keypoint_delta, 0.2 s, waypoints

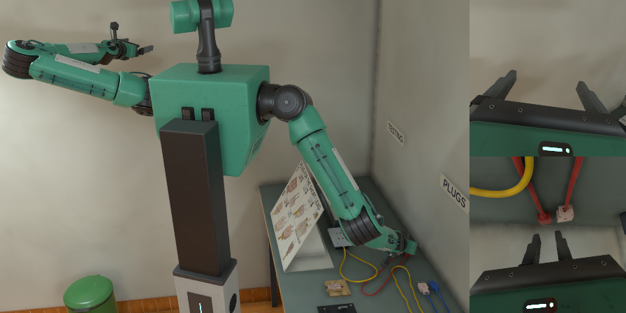R 586 1118 1493, 55 57 61, -74 0 67, 27. L -423 370 1944, 41 7 91, 88 22 -41, 110. Base. Camera 1165, -3 42 91, 100 7 0

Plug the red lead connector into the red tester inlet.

R499500499500499501500499501 L500500500 B500500500
